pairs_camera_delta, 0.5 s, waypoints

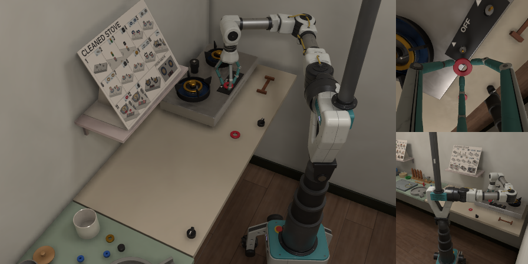R 147 -233 2089, 0 72 70, 91 28 -29, 44, tips 0 -26 199, 25 15 199, -25 14 199. Base. Camera 1434, 0 -71 -70

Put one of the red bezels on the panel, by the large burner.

position x=-1 y=-6 z=+43 rotation rx=+0.5 ry=+0.1 rz=+0.6 grip=-15 thumb thumb_x=+0 thumb_y=+2 thumb_z=-1 index index_x=-4 index_y=-2 index_z=-1 middle middle_x=+4 middle_y=-3 middle_z=-1 | base forward=+0 left=+0 turn_left=+0.0
